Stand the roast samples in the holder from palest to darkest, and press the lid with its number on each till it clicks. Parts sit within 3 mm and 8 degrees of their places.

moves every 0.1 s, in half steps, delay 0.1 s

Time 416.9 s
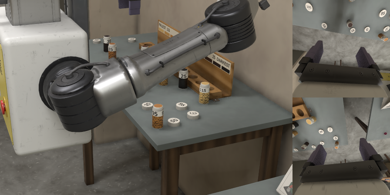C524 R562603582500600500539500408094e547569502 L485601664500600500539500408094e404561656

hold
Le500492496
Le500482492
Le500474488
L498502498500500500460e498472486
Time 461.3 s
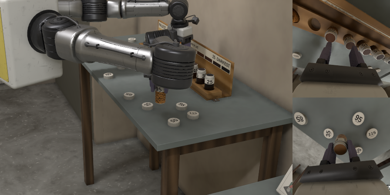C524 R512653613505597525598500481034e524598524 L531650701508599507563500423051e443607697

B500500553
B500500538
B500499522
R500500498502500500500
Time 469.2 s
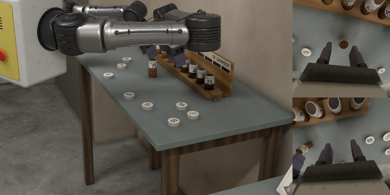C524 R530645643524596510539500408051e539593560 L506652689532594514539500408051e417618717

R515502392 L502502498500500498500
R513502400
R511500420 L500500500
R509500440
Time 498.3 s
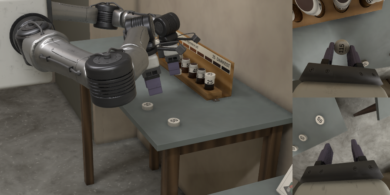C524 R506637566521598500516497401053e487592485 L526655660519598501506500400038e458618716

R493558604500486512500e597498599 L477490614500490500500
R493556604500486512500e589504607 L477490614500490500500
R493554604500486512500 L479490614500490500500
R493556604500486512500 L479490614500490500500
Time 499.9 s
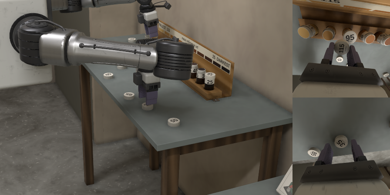C524 R502668616500600500539500408053e518603538 L506648755518598506534500406038e416611751

L481494600500490500500e488488506
L485494580e494490504
L487494560502494500500
L492496536
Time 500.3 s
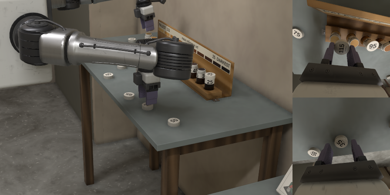C524 R502668616500600500539500408053e518603538 L503647772518598507539500408038e415609752

L496496518
hold
hold
hold
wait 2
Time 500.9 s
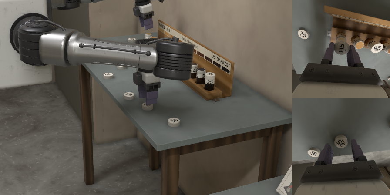C524 R502668616500600500539500408053e518603538 L502647775518598508539500408038e415609752

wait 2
R500514500 L502516500
R500528500 L502532500
R500532500500498502500 L502542500
R500526500500498500477 L500538500
R500516500500500500500 L500528500
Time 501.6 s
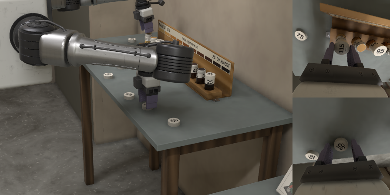C524 R502673616500600500539500408053e518606539 L502653775517598508539500408038e415612751

R500508502 L500518500500500500510
hold
hold
hold
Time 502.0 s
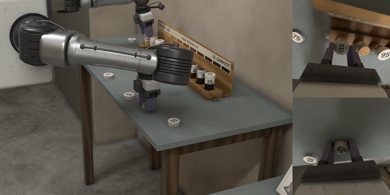C524 R502674616500600500539500408038e518607539 L502656775518598508539500408041e415613751

hold
hold
R500500500500500500490 L500496500
L500484500
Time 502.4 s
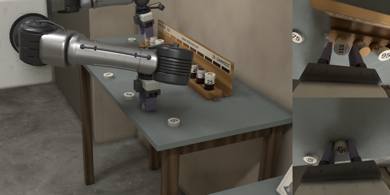C524 R502674616500600500539500408038e518607539 L503656775517598508539500408048e415613751

L500470500498500502500
L504476502496500510500
L508494504492500518500
L510504502490500524500
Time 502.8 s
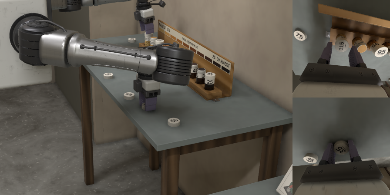C524 R502674616500600500539500408038e518607539 L503652775511599505539500408048e420611750

L508504502490500524500
hold
L500502502498500506500
hold
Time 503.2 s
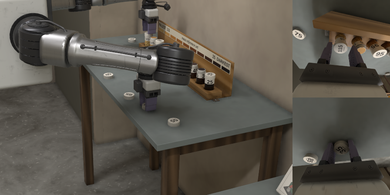C524 R502674616500600500539500408038e518607539 L504653775500600500539500408048e428609746

L500500500500500500472
hold
hold
hold
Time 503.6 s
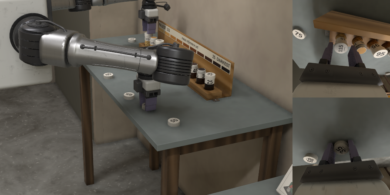C524 R502674616500600500539500408038e518607539 L504653775500600500539500408035e428609746

hold
hold
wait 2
L498510498
L496526498
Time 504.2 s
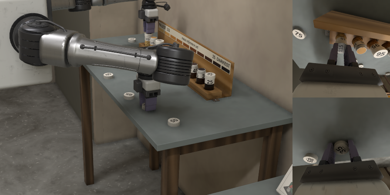C524 R502674616500600500539500408038e518607539 L504653775500600500539500408020e428610746

L496536496
L494546496
L494552496
L492552496
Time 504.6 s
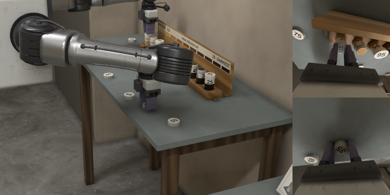C524 R503674617500600500539500408038e518607539 L504654775501600499539499408020e427610746

L496538498
L498512500
L500500500
L500498502
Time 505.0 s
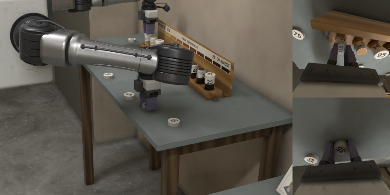C524 R502674616500600500539500408038e518607539 L504654775500600500539500408020e428610746

hold
hold
hold
R502488500 L500492498500500500533e498490502
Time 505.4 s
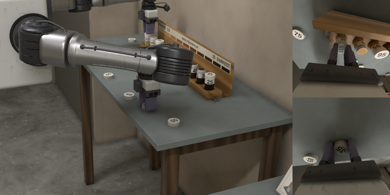C524 R502674616500600500539500408038e518607539 L504654775500600500539500408020e428610745

R506474504 L498484494e494484506
R518460516 L490482484e480494512
R532456528 L480486470e466500520
R552456542 L470496452
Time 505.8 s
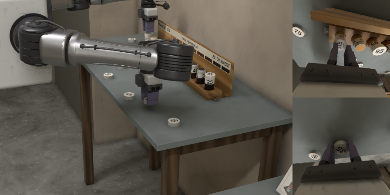C524 R506667619500600500539500408038e519603541 L502651772500600500539500408028e424609748

R568458557 L463504438
R577460567e508478556 L455514428
R583464571e507480566 L451524422
R585468573e503484572 L449532418
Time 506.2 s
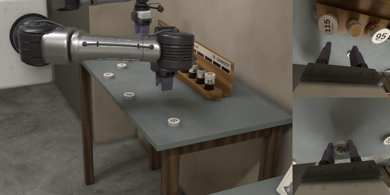C524 R521659632499600500539500408038e520598552 L494653758500600500539500408053e412611753

R585468573e501490578 L451538418
R585470573e497492582 L453540424
R585474573e491492584 L457540430
R581478569 L464540442
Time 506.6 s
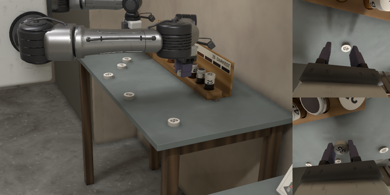C524 R538653647499600500539500408038e519596569 L484661742500600500539500408053e403614755

R575478563 L474536456
R562478551 L486528474
R546484538 L494524488
R528490522 L496514496
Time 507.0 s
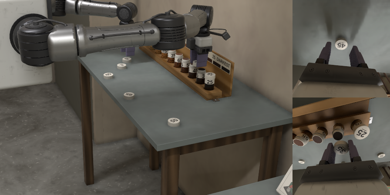C524 R551648658499600500539500408038e516596585 L480667735500600500539500408053e401617755

R514494510
L500500500
R502498500
hold
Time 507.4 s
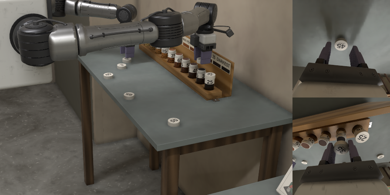C524 R553647660500600500539500408038e515596588 L480668735500600500539500408053e401618755

hold
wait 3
R500518502 L500514500
R502534502 L500528500
R500542502 L500534500
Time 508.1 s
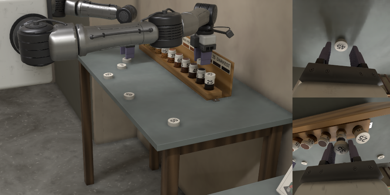C524 R553650660500600500539500408038e514598588 L480670735500600500539500408053e401619754

R500538500 L498528500500500500477
R502528500 L500516500
R502518500500500500510 L500508500
hold
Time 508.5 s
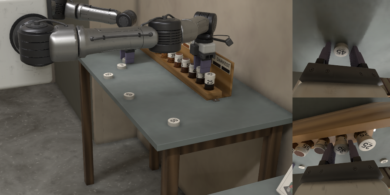C524 R553656660500600500539500408038e514601589 L480674735500600500539499408044e401620754

R500504500
hold
hold
hold
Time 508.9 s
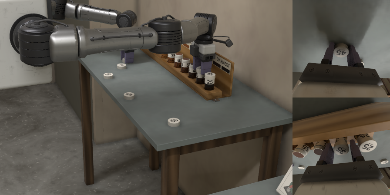C524 R553657660500600500539500408048e514602589 L480674735500600500539499408038e401620754

R500496500
R500482500
R500470500
R500476500
hold
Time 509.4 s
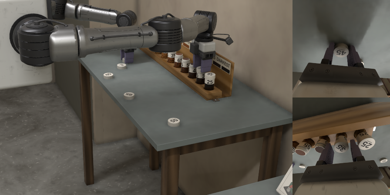C524 R553653660500600500539500408048e514599589 L480674735500600500539499408038e401620754

hold
R498500500500500500472
R500500500
hold
